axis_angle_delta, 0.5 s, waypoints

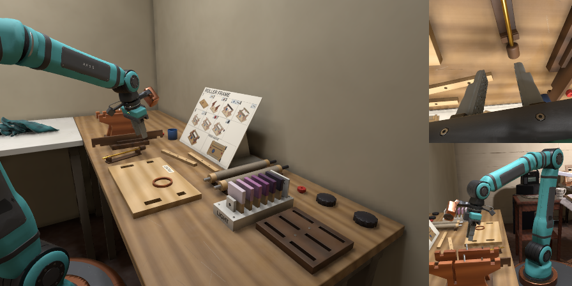R 371 386 98, 20 20 -96, -53 85 7, 37. Camera 371 -659 386, 28 91 -31, 96 -29 2

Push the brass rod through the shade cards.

position: -0.4 2.9 -2.6; rotation: 0.57 0.41 0.71 1.1
